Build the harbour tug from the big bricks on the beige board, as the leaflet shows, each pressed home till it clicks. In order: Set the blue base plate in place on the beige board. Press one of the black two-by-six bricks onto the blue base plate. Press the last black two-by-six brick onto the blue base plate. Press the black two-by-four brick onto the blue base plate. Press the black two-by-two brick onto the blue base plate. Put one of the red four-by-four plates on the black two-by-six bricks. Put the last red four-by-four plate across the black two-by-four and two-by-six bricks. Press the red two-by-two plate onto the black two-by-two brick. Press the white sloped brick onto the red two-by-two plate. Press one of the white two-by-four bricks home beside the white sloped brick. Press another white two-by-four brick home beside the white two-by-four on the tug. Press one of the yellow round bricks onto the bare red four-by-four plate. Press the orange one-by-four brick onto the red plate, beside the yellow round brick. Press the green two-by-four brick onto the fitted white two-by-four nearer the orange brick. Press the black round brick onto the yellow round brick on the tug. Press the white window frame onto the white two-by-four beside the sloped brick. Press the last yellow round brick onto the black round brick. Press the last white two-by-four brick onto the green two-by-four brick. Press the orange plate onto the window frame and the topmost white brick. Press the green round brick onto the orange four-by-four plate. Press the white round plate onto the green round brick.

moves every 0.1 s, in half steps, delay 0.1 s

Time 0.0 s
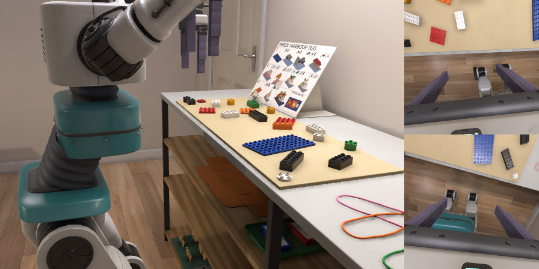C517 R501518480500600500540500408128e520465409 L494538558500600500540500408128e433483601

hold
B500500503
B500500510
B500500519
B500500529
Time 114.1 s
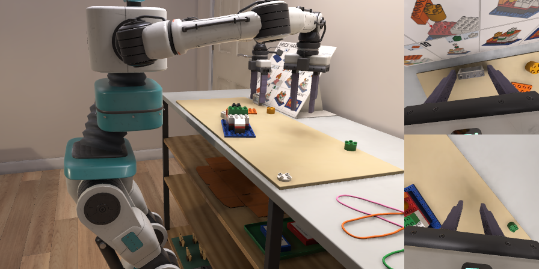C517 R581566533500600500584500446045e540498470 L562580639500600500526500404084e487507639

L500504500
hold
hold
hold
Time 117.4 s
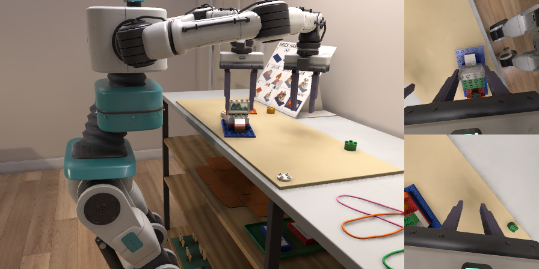C517 R581566533500600500584500446045e540499470 L531565530500600500400500499063e504497600

L500512500
L500516500
L500522500
L500522500
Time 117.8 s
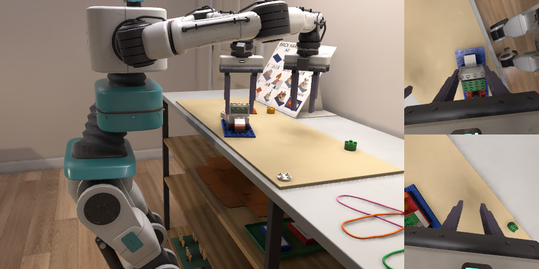C517 R581566533500600500584500446045e540498470 L531568530501600500400501500063e504498600

hold
L500518500500500500500
hold
hold
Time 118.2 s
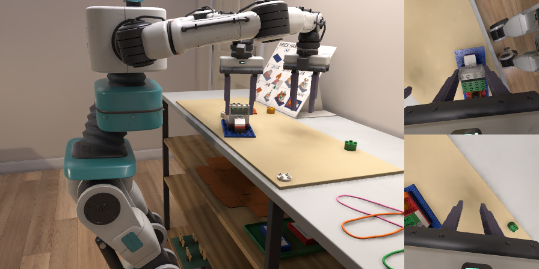C517 R581566533500600500584500446045e540499470 L531568530500600500400500500063e504499600

L500510500e500496500
L500502500500500500513
L500500500
hold
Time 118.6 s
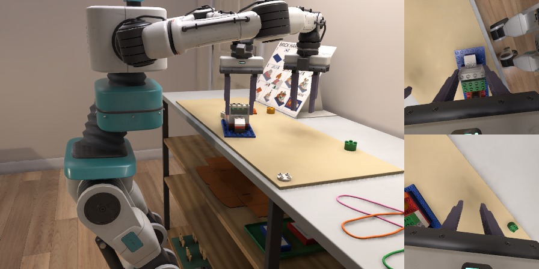C517 R581566533500600500584500446045e540498470 L531568530500600500400500500063e504498600

hold
hold
hold
L500494500
L500470500
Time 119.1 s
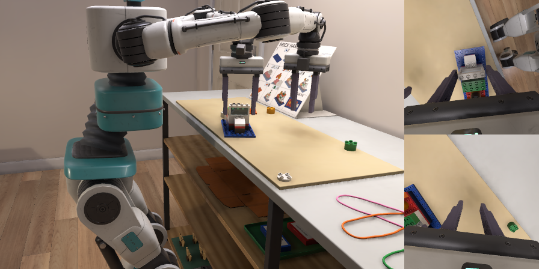C517 R581566533500600500584500446045e540498470 L531568530500600500400500500076e504498600

L502444505500500500470
L515428526500498500500
L530426552500496500500
L545452581499492502500
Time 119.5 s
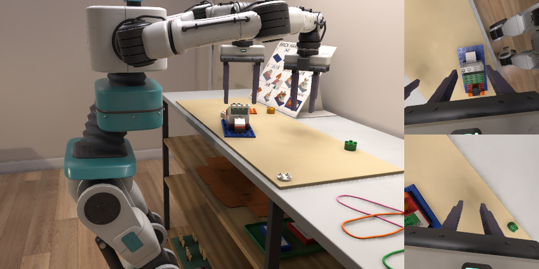C517 R581566533500600500584500446045e540498470 L531560531500600500400500500076e503493601

L556486601499490502500e484498556
L560512607500490500500e484508556
L560522607503490499500e487518549
L560528607502490501500e487522545
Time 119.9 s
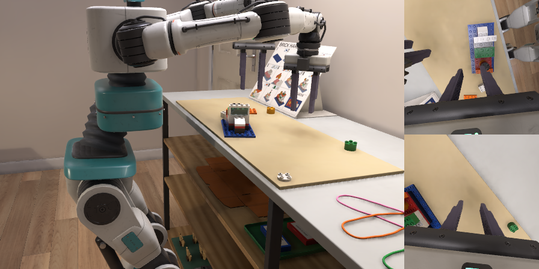C517 R581566533500600500584500446045e540499469 L544552552500600499400500492046e499492613

L560534607500490500500e490522537
L559538604501490498500e491524531
L558540602501490498500e495526522
L554542596501490498500e501528512
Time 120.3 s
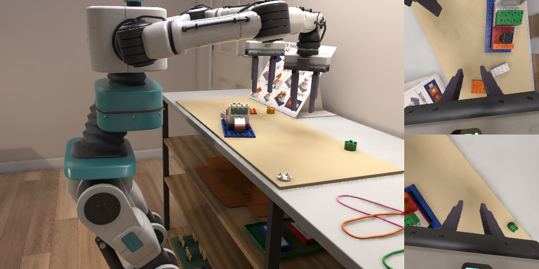C517 R581566533500600500584500446045e540498469 L557559576499600499401499485046e497497621

L551542588503490499500e501526503
L538538567e503522497
L526528544501496498500e503514497
L513514521
